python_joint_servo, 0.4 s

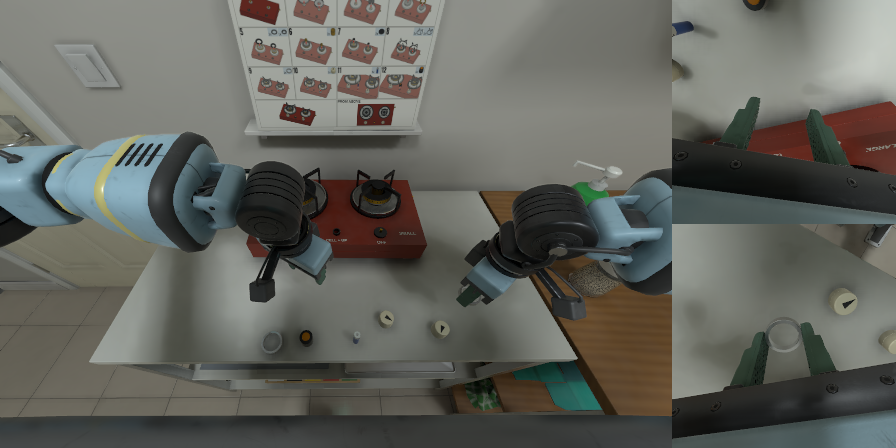R joints 133 61 -112 130 -95 77 -148, 401 -260 64, 1 0 -100, -60 80 0, 37. L joints 125 27 -97 119 82 -79 61, 435 56 91, 12 -8 -99, 53 85 -1, 52. Torso joints 316. Base. Head 0 50. Camera 219 0 483, 64 0 -76, 0 -100 0
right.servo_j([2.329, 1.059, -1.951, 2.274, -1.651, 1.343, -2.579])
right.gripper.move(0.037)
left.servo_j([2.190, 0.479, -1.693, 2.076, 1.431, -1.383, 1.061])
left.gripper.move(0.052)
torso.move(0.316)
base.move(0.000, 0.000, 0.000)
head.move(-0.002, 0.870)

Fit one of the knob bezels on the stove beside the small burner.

right.servo_j([2.349, 0.784, -1.876, 2.047, -1.521, 1.359, -2.550])
right.gripper.move(0.031)
left.servo_j([2.146, 0.595, -1.766, 2.316, 1.391, -1.406, 1.283])
head.move(-0.001, 0.868)
